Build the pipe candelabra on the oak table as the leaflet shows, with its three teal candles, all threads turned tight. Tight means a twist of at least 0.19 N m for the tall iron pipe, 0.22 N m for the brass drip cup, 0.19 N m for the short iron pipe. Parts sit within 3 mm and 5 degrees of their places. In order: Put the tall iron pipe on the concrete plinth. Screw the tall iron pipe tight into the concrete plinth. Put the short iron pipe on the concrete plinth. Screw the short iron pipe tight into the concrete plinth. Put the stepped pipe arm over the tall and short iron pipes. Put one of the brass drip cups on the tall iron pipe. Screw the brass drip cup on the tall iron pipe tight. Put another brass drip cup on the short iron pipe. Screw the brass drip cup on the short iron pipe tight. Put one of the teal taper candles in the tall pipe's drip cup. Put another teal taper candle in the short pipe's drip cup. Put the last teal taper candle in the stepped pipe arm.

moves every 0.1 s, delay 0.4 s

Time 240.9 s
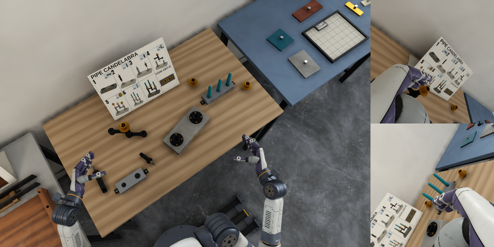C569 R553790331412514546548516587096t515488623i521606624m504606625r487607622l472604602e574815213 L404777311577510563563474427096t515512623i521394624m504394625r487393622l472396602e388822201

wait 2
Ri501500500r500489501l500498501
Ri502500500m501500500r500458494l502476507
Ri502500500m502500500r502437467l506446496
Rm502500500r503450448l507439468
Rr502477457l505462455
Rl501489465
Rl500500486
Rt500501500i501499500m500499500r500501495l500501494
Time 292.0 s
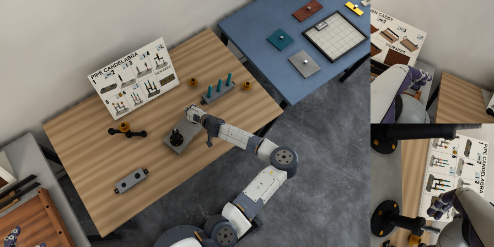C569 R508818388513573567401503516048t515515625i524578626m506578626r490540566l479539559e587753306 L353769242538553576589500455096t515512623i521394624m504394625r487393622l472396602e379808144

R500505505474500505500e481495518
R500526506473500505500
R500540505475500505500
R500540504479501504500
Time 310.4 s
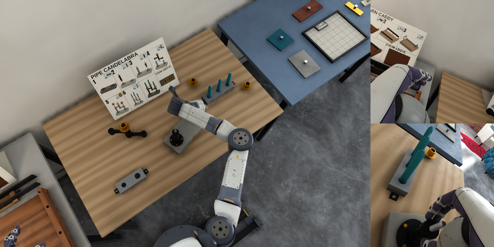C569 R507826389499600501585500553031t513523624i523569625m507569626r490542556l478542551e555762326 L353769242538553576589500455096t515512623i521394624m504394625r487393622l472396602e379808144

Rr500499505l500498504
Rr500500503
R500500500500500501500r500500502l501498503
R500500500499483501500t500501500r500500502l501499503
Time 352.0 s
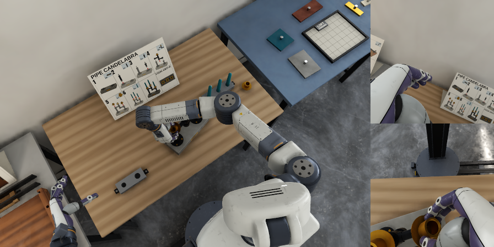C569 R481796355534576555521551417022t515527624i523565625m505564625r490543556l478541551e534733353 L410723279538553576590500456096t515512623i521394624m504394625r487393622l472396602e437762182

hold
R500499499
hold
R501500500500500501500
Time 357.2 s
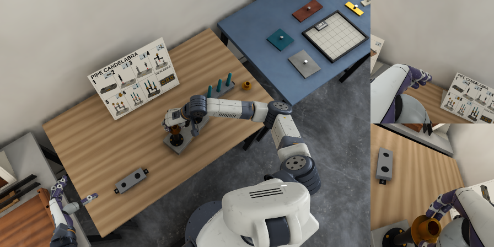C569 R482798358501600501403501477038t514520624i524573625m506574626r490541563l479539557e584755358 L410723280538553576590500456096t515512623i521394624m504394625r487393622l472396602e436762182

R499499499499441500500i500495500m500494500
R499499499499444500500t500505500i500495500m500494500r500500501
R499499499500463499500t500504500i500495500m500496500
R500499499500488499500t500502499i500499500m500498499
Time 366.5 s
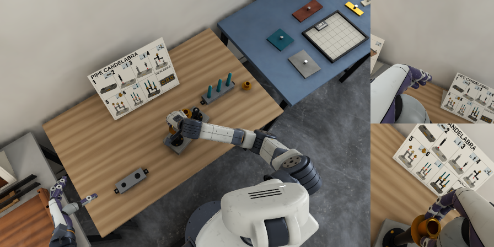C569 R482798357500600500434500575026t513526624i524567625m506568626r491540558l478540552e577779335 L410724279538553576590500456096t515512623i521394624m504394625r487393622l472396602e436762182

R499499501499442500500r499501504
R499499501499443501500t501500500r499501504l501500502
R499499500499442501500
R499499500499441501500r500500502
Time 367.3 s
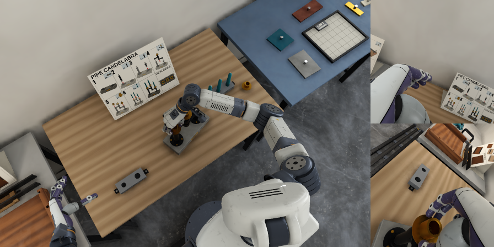C569 R482798358500600501431501428038t515520624i524573625m506573625r490540565l479539557e574759355 L410723280538553576590500456096t515512623i521394624m504394625r487393622l472396602e436762182

R500499500500478499500t500504500i500496500m500496500
R501500500500507499500t500507498i499497499m500498499r500500499
R501500500500535499500t501517495i499493498m500494497r500500497l500501498
R502500500500553500500t502523493i498491497m500492496l501500497
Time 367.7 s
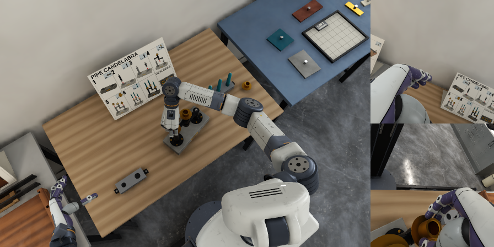C569 R482798358499600500505500400029t515524624i524568625m506568625r490540566l479539560e553750355 L410724280538553576590500456096t515512623i521394624m504394625r487393622l472396602e436762182

R502500499500558500500t505524492i498490497m500491496r500500497l501501497
R502499499500558500500t506524492i498489497m500491497r500500497l501501497
R501499498500558500500r500500497
R501499498500556501500t506521493r500500497l500500498
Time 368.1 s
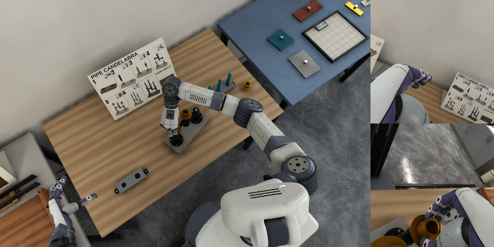C569 R482799358500600500456500410023t512528623i524566625m506566624r490540563l479539557e562755356 L410724280538553576590500456096t515512623i521394624m504394625r487393622l472396602e437762182

R501499498500555501500t506519494i499490497r500500497l500500498
R500500498500555501500t506516495i499491497m499493497l500500498
R500500497500556500500t506514496i499492498m499494498r500501497l500501498
R500499497500557500500t505513496i499493498l500501498e490528472
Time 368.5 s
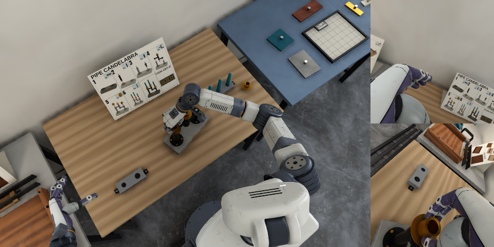C569 R482799358501600500407501462022t513528623i523566625m506566624r490540560l479540555e581763352 L410723280538553576590500456096t515512623i521394624m504394625r487393622l472396602e437762182

R499499498501558500500
R499499498501554500500t503510498i499494499m500496499
R498499498501533500500t501503500i499498500m500499500l500500501
R498499499501506500500t500499500i500501500m500502500r500500501
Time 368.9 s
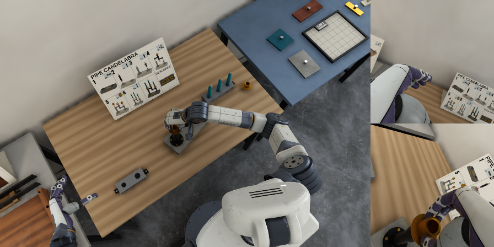C569 R483799358500600499409501541023t514528623i524567625m505565624r490541557l478541552e584772344 L410723280538553576590500456096t515512623i521394624m504394625r487393622l472396602e436762182

R499500499500476500500t500497500i500504500m500504500
R499500499500453500500t501496500i500505500m500505500
R501499500500445500500
R501499501500447500500t500497500r500499501l500499501
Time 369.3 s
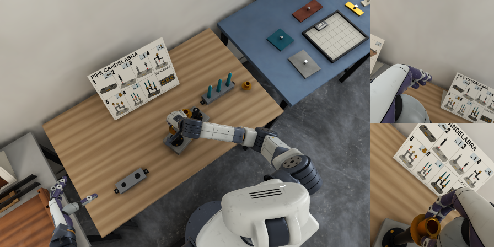C569 R482799358500600500438500579025t513526624i524567625m505566624r490541557l478541552e577778336 L410723280538553576590500456096t515512623i521394624m504394625r487393622l472396602e436762182

R500499501500466501500t501498500m501501500r500500503l500500502
R499499501t501498500m501502500r500499503l501498505
R499499499499498501500r500500503l501499504
Ri500501500m500501501l500500503
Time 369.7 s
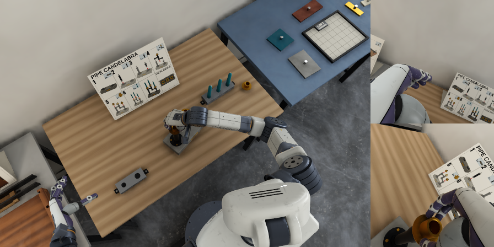C569 R483799357501600501402501518034t514523624i524572625m505571624r490541558l478541553e586769347 L410723280538553576590500456096t515512623i521394624m504394625r487393622l472396602e436762182

Rr500500502l500500502
R501501501500496500500r500500502
R500501501500478499500r500500502
R500501501500458499500r500500502l500500501
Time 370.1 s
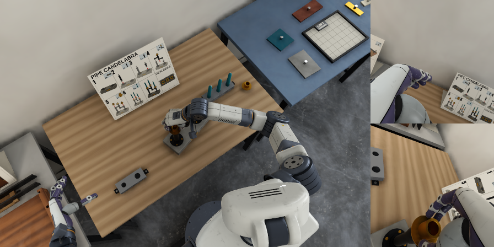C569 R482798357500600500400500507036t515521624i524573625m506573625r490540562l479540557e586767348 L410723279538553576590500456096t515512623i521394624m504394625r487393622l472396602e436762182

R499500501500448500500r500500502
R499500500499445500500r500500502
R499499500499443500500
R499499500500441500500t500501500i500498500m500497500
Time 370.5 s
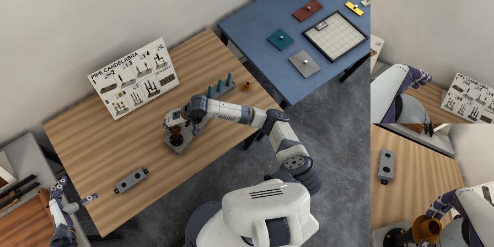C569 R483799358501600500403501475037t515521624i524573625m506573625r490540564l478539559e584763352 L410723280538553576590500456096t515512623i521394624m504394625r487393622l472396602e436762182

R499499499500442500500t500504500i500495500m500495500
R500499499500442500500m500495500
R500499500500459499500t500504501i500495500m500495500
Ri500496500
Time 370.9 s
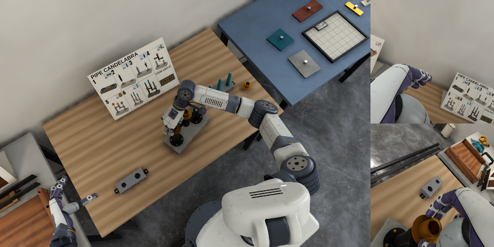C569 R482799358500600501453500412036t515521624i524573625m506572625r490540566l478539559e567755356 L410723280538553576590500456096t515512623i521394624m504394625r487393622l472396602e436762182

R501500500500513499500t500504499i500498499m500498499l501500500
R501501500500540500500t501513496i499495498m500494497r500500497l501500498
R502501500500554500500t502520493i499492497m500492496
R502500500500559500500t503521494i499492498m500492497r500500497l501500497
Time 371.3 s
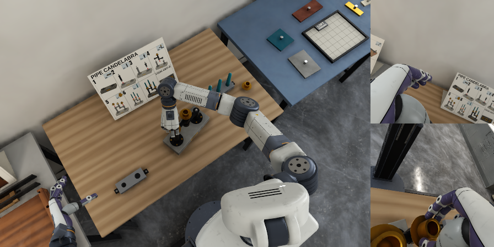C569 R482798358500600500509500400027t515524625i524567625m506566626r490540566l478539559e551748355 L410724280538553576590500456096t515512623i521394624m504394625r487393622l472396602e436762182

R501499499500559500500t505522493i498490497m500490496r500500497
R501499499500557500500l500500498
R501500498500556501500t505523493i498487497m500487496r500500497l500500498e536522484
R501500499500556501500t505522493i499488497r500500497l500500498e524526478
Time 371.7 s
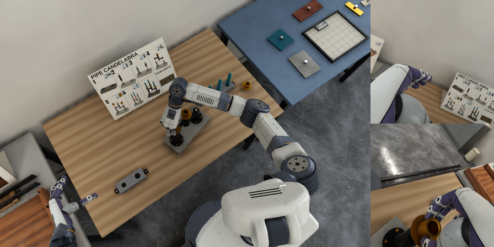C569 R482799358501600500443501418023t513527623i524565624m506565624r490540563l479540557e569757356 L410723280538553576590500456096t515512623i521394624m504394625r487393622l472396602e436762182

R501499499500557501500t505521494i499489497m499489496l500501498
R500500498500558500500t505517496i498491498m499491497r500501497l500501498
R500500498500557500500t504511497i498494498m499493497l500501498
R500500498501559500500t503509498i499495499m500495498r499501498l500501498
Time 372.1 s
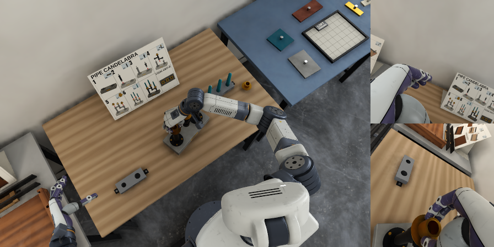C569 R482799358501600500401501486022t514528624i524565625m507565625r491540560l479540554e584766350 L410723280538553576590500456096t515512623i521394624m504394625r487393622l472396602e436762182

R500499498501549500500t501505499i500497499m500497499r499500500l500500499
R500499498501525500500t499501500i500499500m500499500r500500501l500500501
R500500499501497500500t500498500i500501500m500501500
R500500499500468500500t500497500i500504500m500503500
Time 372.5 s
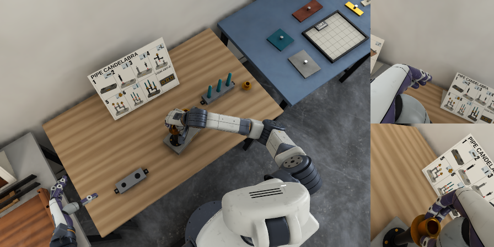C569 R482799358500600499424501565023t515527624i524566625m505565625r490541557l479541552e580776338 L410723280538553576590500456096t515512623i521394624m504394625r487393622l472396602e436762182

R500500499500449499500t501494500i500507500m500507500r500500502l500500502
R501500500500442500500i500505500m501507499r500500503l501498503
R500499501499441501500m501505500r500500504l500499502
R499499501499443501500t500499500m501501500r500500502l500500502e497475523
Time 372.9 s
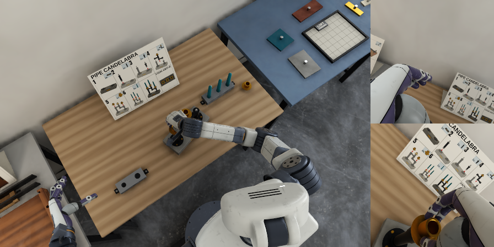C569 R482799357500600500425500566028t514525624i524568625m505568626r490541558l478541553e580777338 L410723279538553576590500456096t515512623i521394624m504394625r487393622l472396602e436762182

R499499501499443501500r500500502l500500502
R499499500499443501500m500499500r500500502
R500499501499442500500l500500502
R500499500499441500500r499500502l500500502
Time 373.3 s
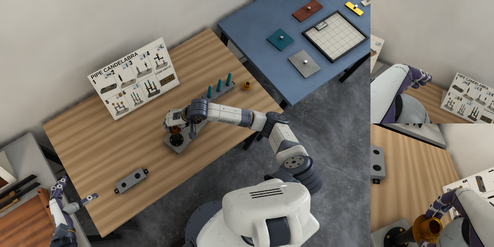C569 R483799358501600501401501486038t515520624i524573625m506574625r490541562l478540555e585765350 L410723280538553576590500456096t515512623i521394624m504394625r487393622l472396602e437762182

R499499500499440500500t500505500i500495500m500495500r500499503l501499502
R499500500500440500500
R499499499500450499500i500495500m500495500r500500501
R500499499500472499500t500504500i500496500m500496500
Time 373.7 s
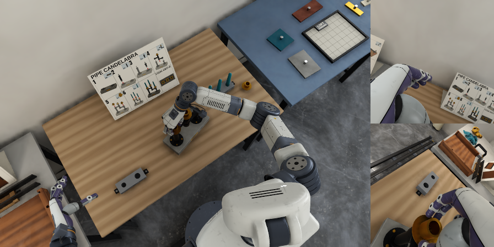C569 R483799358500600500445500417038t515520624i524573625m506573625r490541564l478540558e569757356 L410723280538553576590500456096t515512623i521394624m504394625r487393622l472396602e437762182

R501499500500501499500t500502500i499499500m500499500
R501500500500530499500t501511497i499496499m500496498r500500498l500501499
R501501500500550500500t502521493i498492497m499492496r500500497l500500497
R502500500500558500500t503524492i499490497m499491496
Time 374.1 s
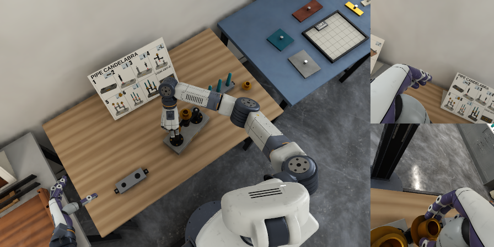C569 R482799357499600500510500400028t515524624i524567625m506567625r490540566l479539559e551749355 L410724280538553576590500456096t515512623i521394624m504394625r487393622l472396602e437762182

R502500499500558500500t505523493i499489497m500491497r500500497l501500497
R501500498500557500500t506523492i498488496m500490496r500500497
R501499498500557500500t506524492i498486496m500488496l501501498
R501500498500557500500t506522493i498487496m500489496r500500497l500500498e529525480
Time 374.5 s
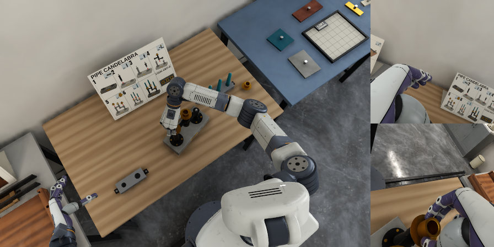C569 R482799358500600500450500413023t512528623i523566625m506565624r490540563l479539557e567757355 L410723280538553576590500456096t515512623i521394624m504394625r487393622l472396602e437762182

R501500498500558501500t507521494i498488497m500490497l500500498e517530473
R501500498500558500500t507519494i498490497m500491497r500501497l500500498
R500500498501559500500t506516496i498491498m500493498l500501498
R499500498501560500500t505513497i499492498m500494498
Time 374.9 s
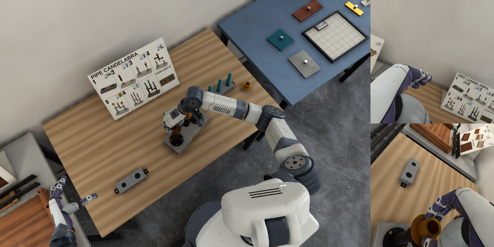C569 R482799358501600500402501478022t512528623i524565625m506565624r490540560l479540554e583765350 L410724280538553576590500456096t515512623i521394624m504394625r487393622l472396602e437762182

R499499498501555500500t503509498i499495499m500496499
R499499498501533500500t501503500i500498500m500499500l500500501
R499500498501506500500t500499500i500501500m500501500r500500501l500499501
R499500499500476500500t500498500i500503500m500503500
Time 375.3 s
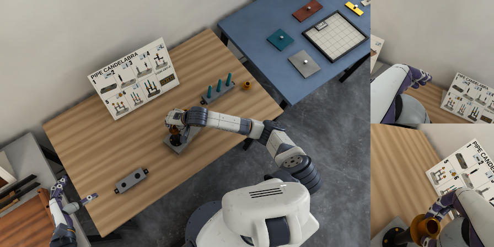C569 R483799358500600499420500560023t514528624i524566625m506565625r490541557l479540552e581777338 L410723280538553576590500456096t515512623i521394624m504394625r487393622l472396602e436762182

R500500499500453499500t501495500i500506500m500505500
R501500500500444500500t501494500i500506500m500506500r500499503l500500502
R500500500499441500500t501496500i500503500m500505500r500498503l500501504
R500499501499442501500t501498500m500502500r500500505l500500504e502474527
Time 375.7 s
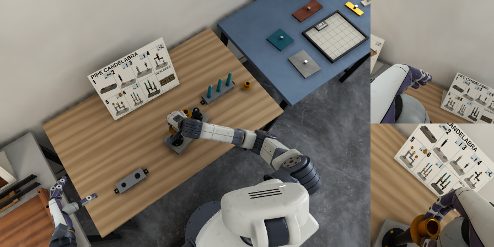C569 R482799358500600500422500563028t513525624i524569625m506568625r491541558l478540553e578778335 L410723280538553576590500456096t515512623i521394624m504394625r487393622l472396602e436762182

R499499502499442501500l500500503
R499499501499443501500r500501503
R499499500499445501500l500500502
R500499500499465501500r499500502
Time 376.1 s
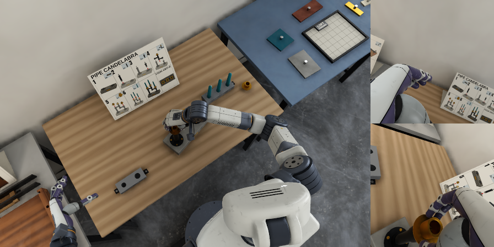C569 R483799357501600500400501493038t514521624i524573625m506573625r491539562l478540556e584767348 L410723280538553576590500456096t515512623i521394624m504394625r487393622l472396602e436762182

hold
R501500500500498500500r500500501l501500501
hold
R500500500l501499501
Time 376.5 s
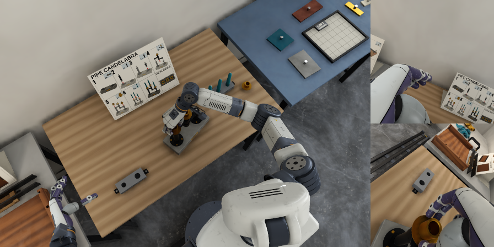C569 R482799358500600500429500429038t514520624i524573625m506573625r490540565l478540559e574760354 L410724280538553576590500456096t515512623i521394624m504394625r487393622l472396602e436762182

hold
hold
R499500500
hold
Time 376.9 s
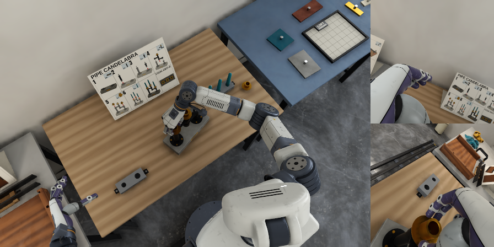C569 R482799358499600500431499428038t514520624i524573625m506573625r490540566l479539560e573760354 L410723280538553576590500456096t515512623i521394624m504394625r487393622l472396602e436762182

hold
hold
hold
R499501500500476499500
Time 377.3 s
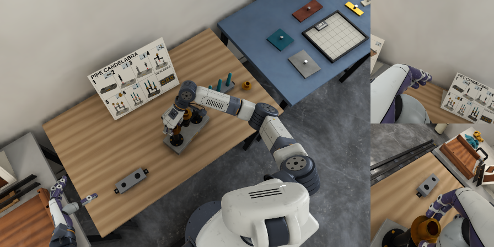C569 R482799358500600500431499428038t514520624i524573625m506573625r490540566l479539560e573760354 L410723280538553576590500456096t515512623i521394624m504394625r487393622l472396602e436762182

R499501500501452499500t501505500i500495500m500495500
R498499500500442500500
R499499500499445500500i500495500m500495500
R499499499499465500500t500503500i500496500m500496500
R500499499500491500500t500503500
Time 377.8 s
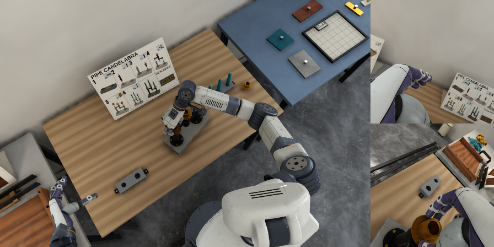C569 R482799358500600500449500414037t514520624i524573625m506573625r490540566l479539560e564756355 L410723280537553576590500456096t515512623i521394624m504394625r487393622l472396602e436762182

R502500500501521500500t500506499i500497499m500498499l500500499
R502500500500545500500t501518495i499492497m500494497r500500497l500500498
R501500500500557500500t503528490i498487495m499489495l501500497
R500500500500559500500t504524492i498489496m499491496r500500497
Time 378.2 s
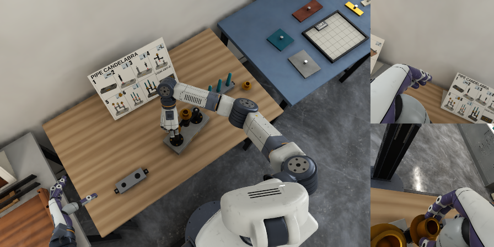C569 R481799357500600499509499400027t515524624i524567626m506567625r490540566l479539560e551750354 L409724280538553576590500456096t515512623i521394624m504394625r487393622l472396602e436762182

R500499499500559500500t505523493i498488497m500490497r500500497l501500497
R500499499500559501500t505522493m500490497
R500499499500557501500t505521493r500500497l500500498
R500499499500555501500t505517496i498491498m500493498r500500497l500500498
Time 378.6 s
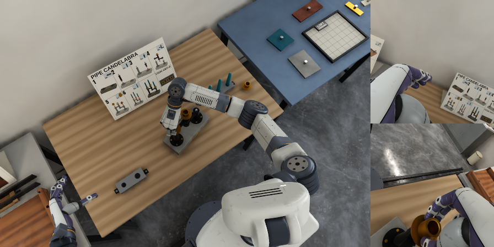C569 R482799358501600501446501416022t513528623i524565625m506565624r490540563l479539558e570759354 L410723280538553576590500456096t515512623i521394624m504394625r487393622l472396602e436762182

R500500498500555501500t504513497i499493498m500495498l500500498
R500500498500556501500t504510498i499495499m500497499r499501497l500501498
R499500498500557500500t503507499i499496499m500498499l500501498
R499500498501557500500t503505499i499496499
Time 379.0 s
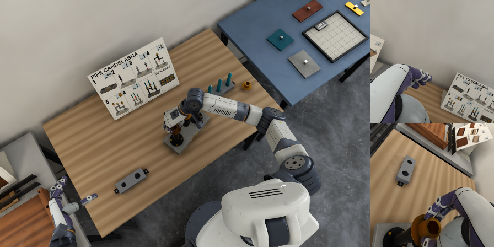C569 R482799358501600500401501484022t514527624i524565625m506564624r491540560l479539555e585767349 L410723280538553576590500456096t515512623i521394624m504394625r487393622l472396602e436762182

R499499498501543500500t501503500i500498500m500499500r500500501l501500500
Rt500500499i501500500m500501500l500499501
R499500499500487499500t500498500i500502500m500502500
R500500500500460499500t500496500i500505500m500504500
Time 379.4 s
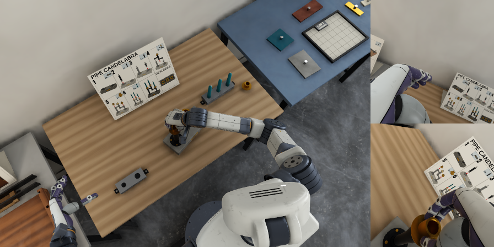C569 R482799358500600499421500562024t514526624i524566626m506565625r490541557l479540552e579777338 L410723280538553576590500456096t515512623i521394624m504394625r487393622l472396602e436762182

R501500501500445500500t501494500i500507500m500505500r500500502l501500502
R501500501500441501500t501496500i500505500m500505500r500498503l501500503
R500500501499443501500m500503500r500500505l501499503
R499499501499445500500i499501500r500500504l500500502e493477521
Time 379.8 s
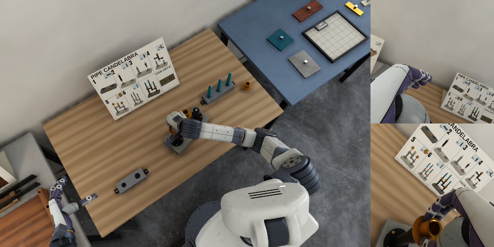C569 R482799357501600500421501561029t514524624i524568626m506569625r490540558l478539553e580776339 L410723279538553576590500456096t515512623i521394624m504394625r487393622l472396602e436762182

R499499501499446501500r500501503l500500502
R499499500499444501500r500500502l500500502
R500499500499443501500r500500502
R500499500499442500500l500500502
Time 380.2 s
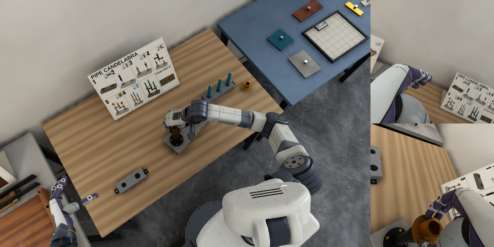C569 R482799358501600500400501492038t515520624i524573626m506573625r490540562l479538556e584765351 L410723280538553576590500456096t515512623i521394624m504394625r487393622l472396602e437762182

R499500500500441500500t500510500i500488500m500490500
R499499499500440500500t500512500i500487500m500488500
R499499499500452499500t500511500i500493499m500489500
R499499500499474499500t500501500i500497499m500499500
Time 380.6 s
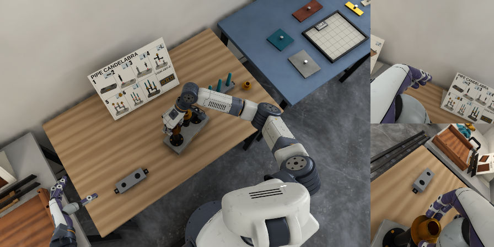C569 R482799358500600500438500421038t515520624i524573626m506573625r490540565l479538558e568757356 L410723280538553576590500456096t515512623i521394624m504394625r487393622l472396602e437762182

R500499500t500512496i499492497m500496497r500500499l500501499
R501499500500499500500t500524492i498485496m500490495r500500497l501501498
Rt501534487i497482494m500485493l501501497
Rr500500497
